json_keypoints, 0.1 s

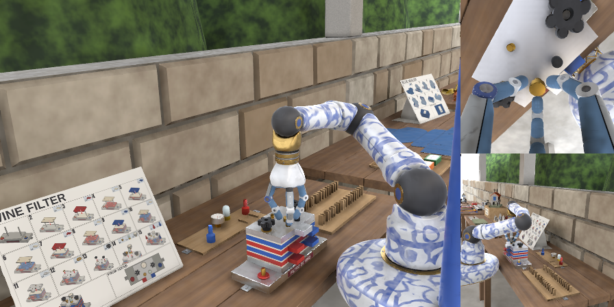R 348 116 153, 1 0 -100, -99 -17 -1, 31, tips 0 -23 147, 20 12 146, -20 12 146. Base. Camera -229 998 630, 63 -73 -28, -77 -64 -5
{"arm": {"points": [346.8, 116.5, 272.7, 372.7, 120.6, 152.9, 322.6, 111.9, 152.6], "thumb": [0.0, -23.5, 146.5], "index": [20.4, 11.6, 146.3], "middle": [-20.0, 11.8, 146.4]}, "base": [0.0, 0.0, 0.000]}

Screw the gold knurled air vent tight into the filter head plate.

{"arm": {"points": [346.9, 116.5, 272.5, 371.3, 120.2, 152.7, 324.1, 112.3, 152.3], "thumb": [0.0, -20.5, 146.5], "index": [18.4, 10.6, 146.3], "middle": [-18.0, 10.8, 146.4]}, "base": [-0.1, 0.1, 0.000]}
